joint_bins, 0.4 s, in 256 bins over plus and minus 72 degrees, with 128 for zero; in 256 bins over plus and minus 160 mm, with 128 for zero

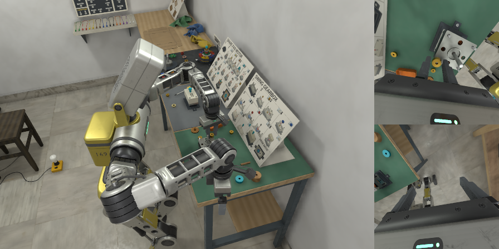R joints -19 128 33 105 -53 89 -148, 379 -309 292, 0 0 -100, 0 -100 0, 110. L joints 92 43 -88 116 -88 92 9, 386 141 129, 0 0 -100, -90 -44 0, 29. Torso joints 387. Base. Camera 309 -805 1055, -3 74 -67, 100 0 -5

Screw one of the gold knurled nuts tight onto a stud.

128 128 128 129 127 127 128 255 127 128 128 128 127 128 214 67 130 128 128 128
